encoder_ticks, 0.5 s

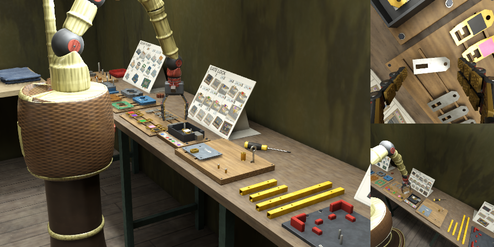R joints -22 33 37 89 0 21 -53, 530 207 49, 0 0 -100, -97 26 0, 95. Torso joints 410. Base. Camera -19 -1983 801, 25 91 -33, 96 -27 -1
1793,2421,2468,3059,2051,2289,1446,95,410,0,0,2048

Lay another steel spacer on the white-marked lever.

1773,2417,2515,3051,1867,2210,1644,95,410,0,0,2048
